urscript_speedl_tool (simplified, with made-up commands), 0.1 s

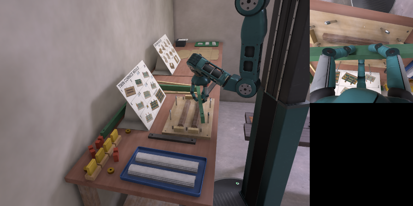R 207 573 1082, -2 100 0, -61 -1 -79, 31, tips 0 -26 150, 25 14 151, -14 8 155. Base. Camera 701, -4 47 88, 100 8 0

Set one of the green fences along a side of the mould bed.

speedl(in_tool([0.050, -0.052, 0.077, 0.01, 0.01, 0.32]), a=5)
rq_move(228)
set_thumb([0.000, 0.000, 0.000])
set_index([0.000, 0.000, 0.000])
set_middle([0.000, 0.000, 0.000])
set_base([0.000, 0.000, 0.00])
